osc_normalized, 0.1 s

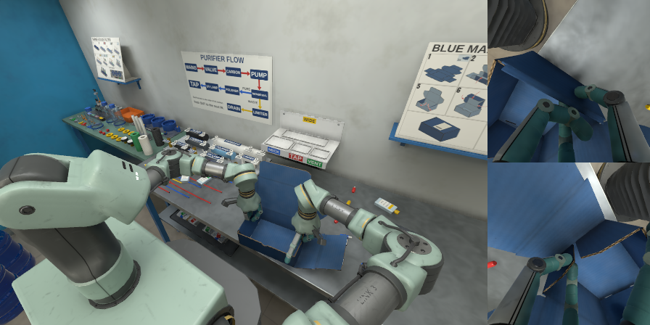R 511 -113 61, 3 0 -100, -40 91 -1, 68, tips 0 -2 144, 97 56 128, -6 10 139. L 489 105 65, 5 -1 -100, 28 96 1, 17, tips 0 19 144, -18 10 95, -2 -10 145. Base. Camera 22 -254 784, 63 50 -59, 57 -82 -8

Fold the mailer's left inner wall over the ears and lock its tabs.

[0.000, 0.000, 0.000, 0.000, 0.000, 0.000, 0.06, 0.000, 0.000, 0.000, 0.000, 0.000, 0.000, 0.000, 0.000, 0.000, 0.000, 0.000, 0.000, 0.000, 0.000, 0.000, 0.97, 0.000, 0.000, 0.000, 0.000, 0.000, 0.000, 0.000, 0.000, 0.000, 0.000, 0.000, 0.000]
